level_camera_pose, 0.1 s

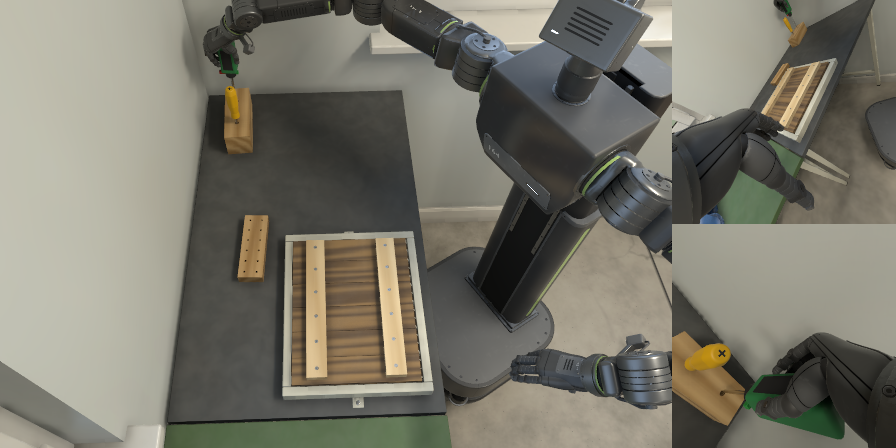R -304 981 1148, 1 96 29, -99 4 -9, 35, tips 18 2 104, 20 49 107, 2 51 108, -12 48 103, -26 46 93. L 369 975 308, 0 100 0, 88 0 -47, 81, tips 13 10 103, 18 -89 104, 3 -90 105, -11 -90 102, -24 -88 86. Base. Camera 1993, 0 84 54, 100 0 0
R424745537501596529401504491035t500500500i500500500m500500500r500500500l500500500 L592744327500600500588500453081t500500500i500500500m500500500r500500500l500500500 B500500500

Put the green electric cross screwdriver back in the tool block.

R424747537504595530401507491020t493517498i498489497m501495498r502491496l502498499
